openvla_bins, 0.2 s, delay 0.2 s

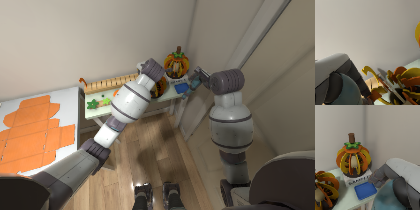R 164 -94 691, -47 37 80, 41 -72 56, 119, tips 21 -14 152, 30 130 154, 6 130 155. L -84 -162 814, -14 42 90, 45 84 -32, 0, tips 21 -49 152, 25 -66 155, 9 -56 79. Base. Camera 758, 0 -51 -86

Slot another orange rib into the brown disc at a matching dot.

128 128 128 128 128 128 255 128 128 128 128 128 128 128 128 128 131 129 131 128 123 128 1 128 128 128 128 128 128 128 128 128 128 128 128
